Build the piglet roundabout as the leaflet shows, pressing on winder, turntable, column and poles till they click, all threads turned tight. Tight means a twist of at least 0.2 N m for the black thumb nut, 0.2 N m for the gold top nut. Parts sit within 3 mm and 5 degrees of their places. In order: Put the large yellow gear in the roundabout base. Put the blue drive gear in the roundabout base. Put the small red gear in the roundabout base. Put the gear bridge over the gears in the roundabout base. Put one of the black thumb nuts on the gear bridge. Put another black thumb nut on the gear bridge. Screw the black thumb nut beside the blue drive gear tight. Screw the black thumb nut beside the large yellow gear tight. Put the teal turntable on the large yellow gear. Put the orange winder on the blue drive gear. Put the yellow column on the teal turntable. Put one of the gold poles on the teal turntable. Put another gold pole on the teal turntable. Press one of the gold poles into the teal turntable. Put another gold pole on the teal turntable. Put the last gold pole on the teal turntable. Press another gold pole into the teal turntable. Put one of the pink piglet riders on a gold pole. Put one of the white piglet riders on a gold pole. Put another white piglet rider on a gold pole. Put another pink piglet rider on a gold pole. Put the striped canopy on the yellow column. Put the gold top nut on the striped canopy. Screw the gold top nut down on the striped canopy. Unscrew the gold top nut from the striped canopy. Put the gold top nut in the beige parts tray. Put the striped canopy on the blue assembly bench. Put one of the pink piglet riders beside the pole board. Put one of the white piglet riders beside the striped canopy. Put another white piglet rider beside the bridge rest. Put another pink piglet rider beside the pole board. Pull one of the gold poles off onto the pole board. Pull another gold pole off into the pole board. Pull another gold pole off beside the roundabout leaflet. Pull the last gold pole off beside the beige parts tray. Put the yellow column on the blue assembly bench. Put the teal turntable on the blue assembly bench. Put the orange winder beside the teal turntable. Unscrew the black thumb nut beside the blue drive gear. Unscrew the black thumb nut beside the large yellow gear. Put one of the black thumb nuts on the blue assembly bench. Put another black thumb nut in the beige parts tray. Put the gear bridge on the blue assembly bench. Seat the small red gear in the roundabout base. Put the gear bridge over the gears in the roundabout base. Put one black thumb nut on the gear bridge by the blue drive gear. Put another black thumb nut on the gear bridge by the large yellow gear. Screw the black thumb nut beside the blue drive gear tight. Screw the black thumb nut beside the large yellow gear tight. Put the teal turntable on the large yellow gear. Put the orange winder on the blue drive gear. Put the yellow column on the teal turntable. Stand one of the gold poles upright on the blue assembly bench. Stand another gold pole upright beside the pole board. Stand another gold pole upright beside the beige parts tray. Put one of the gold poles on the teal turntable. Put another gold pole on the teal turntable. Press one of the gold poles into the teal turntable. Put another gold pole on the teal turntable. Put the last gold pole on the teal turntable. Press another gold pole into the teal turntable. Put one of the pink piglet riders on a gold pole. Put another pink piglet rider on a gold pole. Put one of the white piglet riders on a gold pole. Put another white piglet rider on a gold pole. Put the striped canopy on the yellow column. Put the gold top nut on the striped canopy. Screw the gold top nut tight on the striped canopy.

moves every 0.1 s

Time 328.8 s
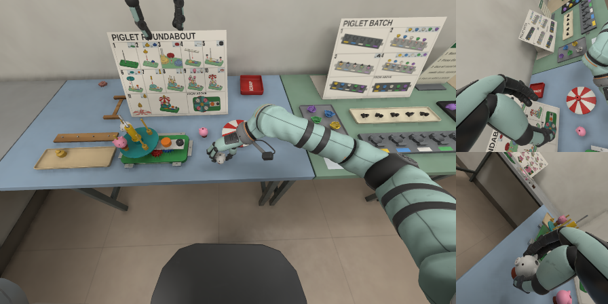C557 R493613316477597500403477490028t512517605i520556605m505558606e589582286 L471530334500600500427500431047t513491605i520432606m506431605e396517285 E501546

R500507500
R500515500500499500500
R499517500
R500515500
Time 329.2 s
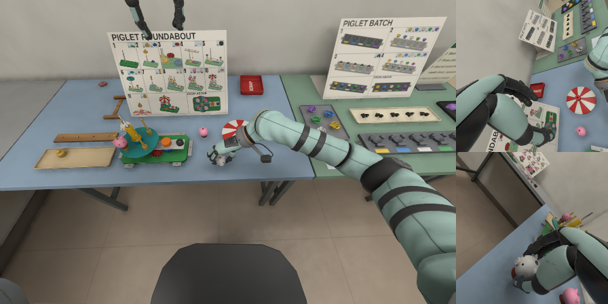C557 R493619317477597500403477489028t512517605i520556605m505558606e588585285 L471530334500600500427500431047t513491605i520432606m506431605e396517285 E501546

R500510499501500499500
R500506499
R500502499
hold
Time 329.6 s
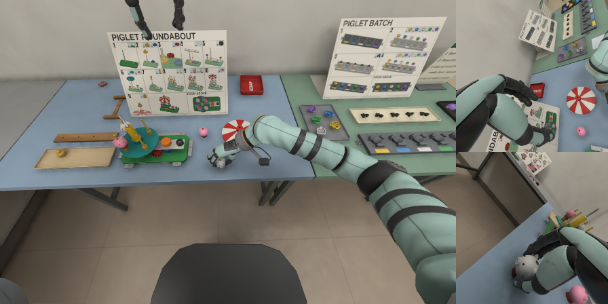C557 R493622317478598500403478489028t512517605i520556605m505558606e587586285 L471530334500600500427500431047t513491605i520432606m506431605e396517285 E501546

hold
Rt501505499i500499500m500498499 L505517495500505500500t500502500i499498500m500498500
Rt500499500i500499500m500499500 L511536491500511500500
Ri500501500m500501500 L513544489500513500500i500498500
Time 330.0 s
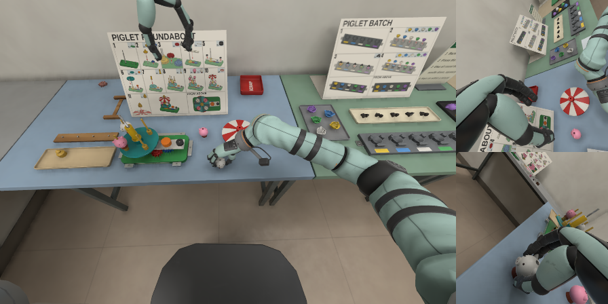C557 R493622317478598500403478489029t512516605i520557605m505559606e587586285 L474541332500600500421500439049t513492605i520430606m506429605e395522286 E501546

R501496499t500498500i500502500m500502500 L513546489500514500500
R504484499t500498500i500503500m500503500 L513546488500514500500
R508472500500501500500t500497500i500503500m500503500 L514546488500514500500
R517470502499505499500t500493500i500510500m500509500 L514546488500514500500
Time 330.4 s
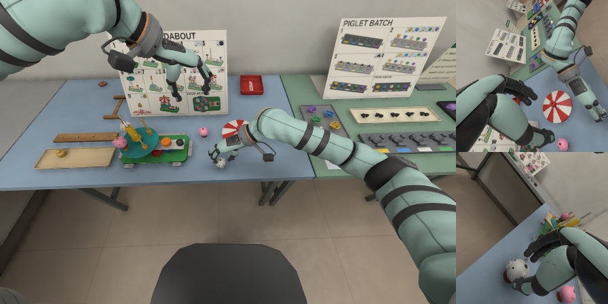C557 R495615317479598501403479491035t512513605i520560605m505562606e589583285 L480562327500600501409500458050t513492605i520429606m506429605e394535288 E501546

R526474505498510498500t500493500i500511500m500510500 L514546488499514500500
R533481508498514497500t500495500 L514546488499514500500
R536487510498517496500 L514547489500514500500
R537490510498517496500i500502500e525488487 L514547489500514500500
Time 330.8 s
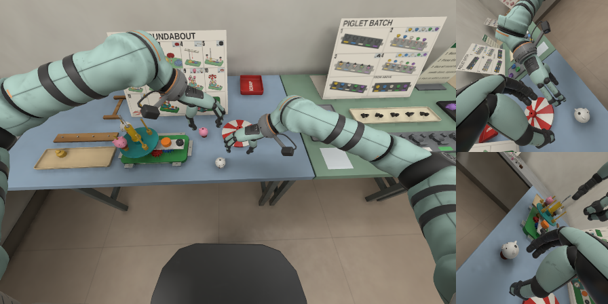C557 R510608321484599502402484513051t512507605i520570605m505571606e601575283 L486584322500600500402500478050t513492605i520429606m506429605e396549291 E501546

R537490511498517496500 L513546488500514500500
R537490511498518496500 L513546488500514500500
R537490511498518496500t501501500 L512545489500513500500
R537490510498517495500 L509539491500510500500
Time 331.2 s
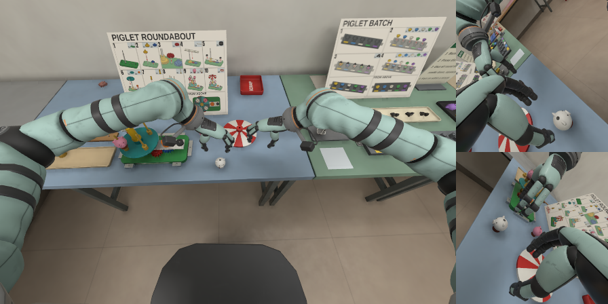C557 R527604327490599503409490540051t512507605i520571605m505571606e611568276 L491604318500600499400500499050t513492605i520429606m506429605e401564291 E501546

R538490510498517495500 L505529494501506500500
R537489511498518496500 L502515496
R536489511498518496500 L500504498500501500500
R535490510498517495500
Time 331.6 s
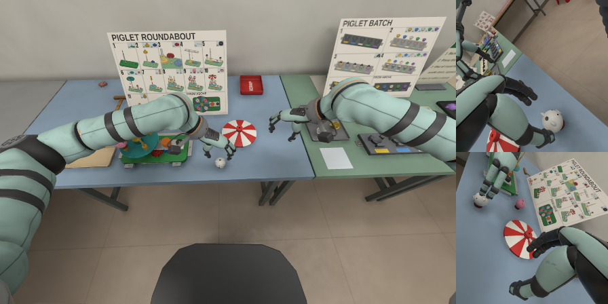C557 R544600332497600501423497563051t513508605i520571605m505571606e619560270 L492611317500600500400500503050t513492605i520429606m506429605e402569291 E501546

R532491509498515496500
R519494506499509498500
hold
R499498499500500499500
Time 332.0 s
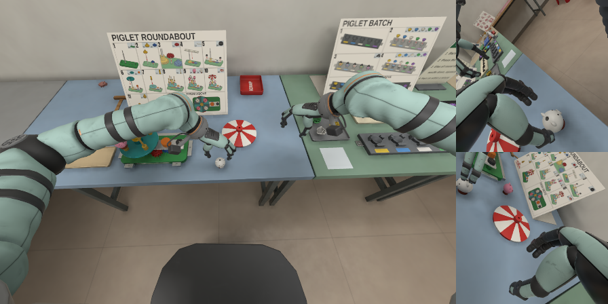C557 R551598334500600500430500572051t513508605i520571605m505571606e621556268 L492611317500600500400500503050t513492605i520429606m506429605e402569291 E501546

hold
L500498499
L500498499
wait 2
R499499498
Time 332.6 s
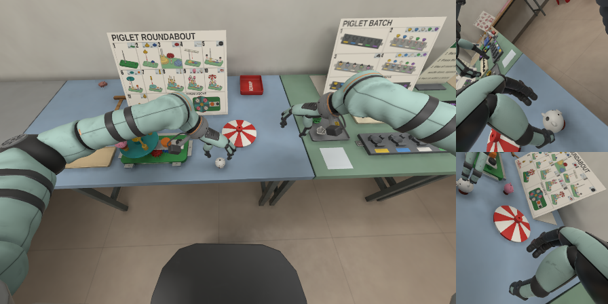C557 R551598334500600500430500571051t513508605i520571605m505571606e621555268 L492610317500600500400500503050t513492605i520429606m506429605e402569291 E501546

hold
R499499499
hold
hold
L501507500
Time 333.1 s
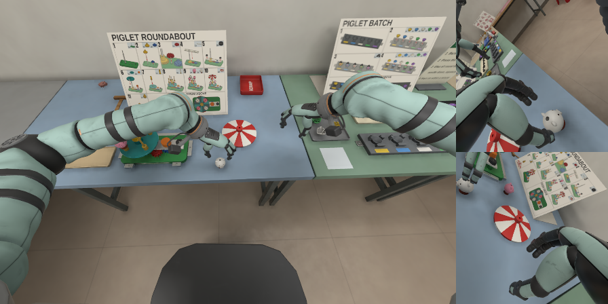C557 R550598334500600500430500571051t513508605i520571605m505571606e621556268 L492611317500600500400500503050t513492605i520429606m506429605e402569291 E501546

L502515501
L502519501
L500520500
L499515499
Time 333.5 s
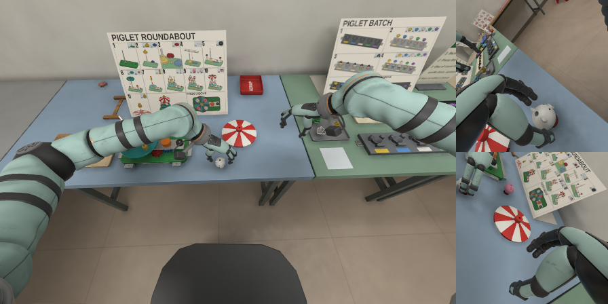C557 R550598334500600500430500571051t513508605i520571605m505571606e621556268 L493620318500600500400500503050t513492605i520429606m506429605e404574290 E501546

L499510499
L500505499
hold
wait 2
Lt500495500i500504500m500505500
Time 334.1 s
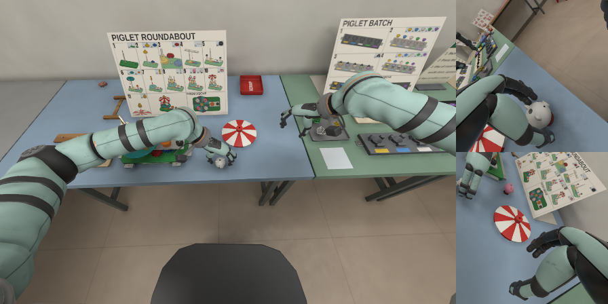C557 R550598334500600500430500571051t513508605i520571605m505571606e621556268 L493622318500600500400500503050t513492605i520429606m506429605e404576289 E501546

hold
Lt500495500i500504500m500505500
Lt500496500i500505500m500505500
Lt500496500i500505500m500505500
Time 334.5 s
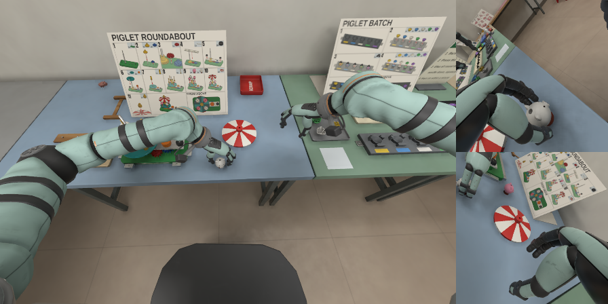C557 R550598334500600500430500571051t513508605i520571605m505571606e621556268 L493622318500600500400500503040t513487605i520434606m506435605e404576289 E501546

Lt500496500i500506500m500505500
Lt500496500i500506500m500505500
Lt500496500i500506500m500505500
Lt500496500i500507500m500505500
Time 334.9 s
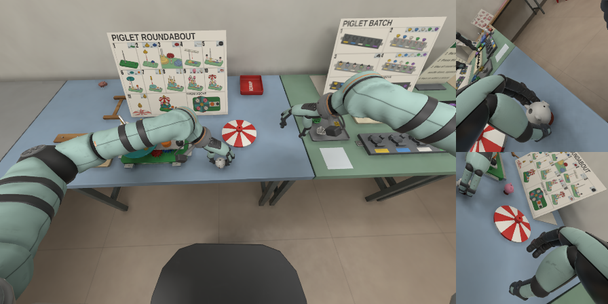C557 R550598334500600500430500571051t513508605i520571605m505571606e621556268 L493622318500600500400500503030t513484605i520441606m506441605e404576289 E501546

Lt500501500i500501500m500505500
Lt500496499i499503499m499501499
Lt500491498i499504498m499501499
L499491499i499504499
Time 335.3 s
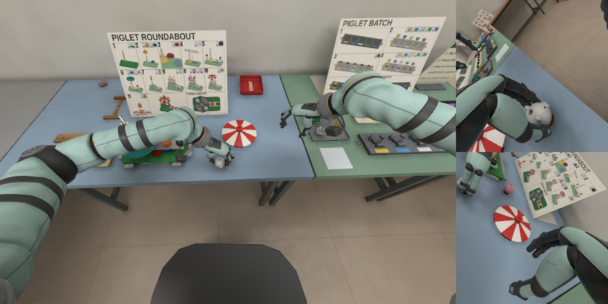C557 R550598334500600500430500571051t513508605i520571605m505571606e621556268 L493622318500600500400500503029t513484604i520442606m505442605e404576289 E501546

L499477499500499499500t501493499
L490469500500496499500
L476467502500490500500
L464469504500485500500t501493499i499505499m500502499
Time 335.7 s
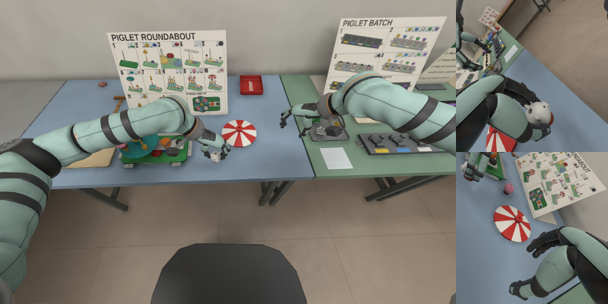C557 R550598334500600500430500571051t513508605i520571605m505571606e621556268 L488610318500600500400500495028t513483604i520442606m505442605e398569288 E501546

L457474505500483500500t501492499i499506499m500503499
L455478506500482500500
L455479506500481500500
L455479505499481500500
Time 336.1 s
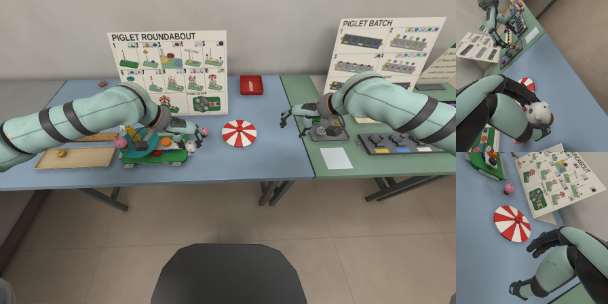C557 R551598334500600500430500571051t513508605i520571605m505571606e621556268 L469600321501600501405501468028t513483604i520442606m505443605e383558278 E501546

L455479505499481501500
L455479505500481501500
L456478505500482500500
L455478506500482500500
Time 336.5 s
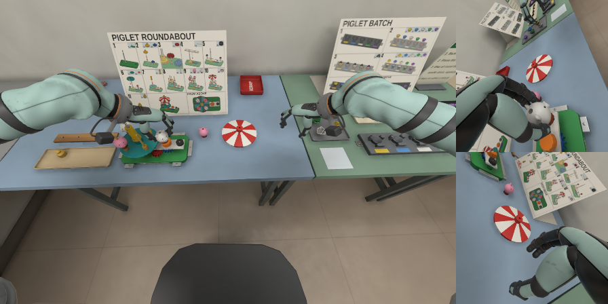C557 R551598334500600500430500571051t513508605i520571605m505571606e621556268 L449591324501600500419501442028t513483604i520442606m505443605e373546264 E501546

L455478506500481501500
L461484505500483501500
L471494503500488500500
L482500501500493500500
